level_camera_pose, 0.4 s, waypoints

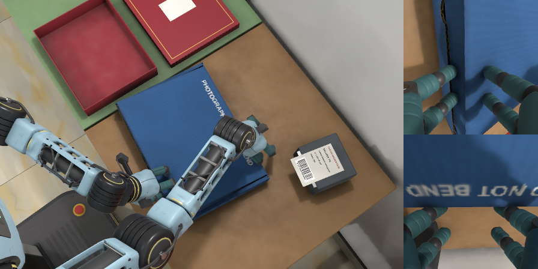R 162 1173 354, 39 90 21, -47 0 88, 50, tips 19 -33 130, 19 33 131, -19 33 131, -19 -33 131. L -86 1147 231, 46 85 24, 75 -52 40, 29, tips 19 22 130, 19 -23 131, -19 -23 131, -19 22 131. Base. Camera 1221, 1 95 30, 100 -1 0
R541793339539590521453500588050t500500500i500500500m500500500r500500500 L479787308546585524575448540029t500500500i500500500m500500500r500500500 B500500500

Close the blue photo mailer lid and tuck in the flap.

R540794338539590521453500588051t500499501i500500501 L476791306547585525575447540026t500498500i500502499m500503499r500497499
